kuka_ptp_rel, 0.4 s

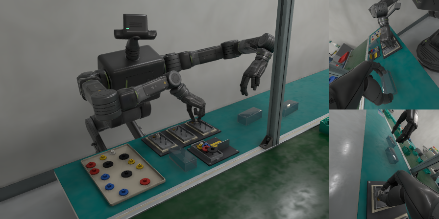R joints 114 12 -88 113 69 -65 48, 433 127 31, 0 0 -100, 53 85 0, 0, tips 15 35 125, 16 57 126, 6 44 68, -10 41 60, -21 40 54. L joints 127 73 -90 86 128 -91 -62, 502 380 121, 0 0 -100, -17 99 0, 59, tips 15 -10 125, 24 -84 125, 6 -84 125, -10 -40 66, -21 -39 60. Torso joints 90. Base. Camera 1400 -604 661, -78 46 -43, 54 84 -7

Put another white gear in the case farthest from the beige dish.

R: GRIP(6.3)
R: SET_thumb({thumb_x 0.1, thumb_y -6.6, thumb_z 0.3})
R: SET_index({index_x -0.6, index_y 6.1, index_z 0.1})
L: GRIP(59.8)
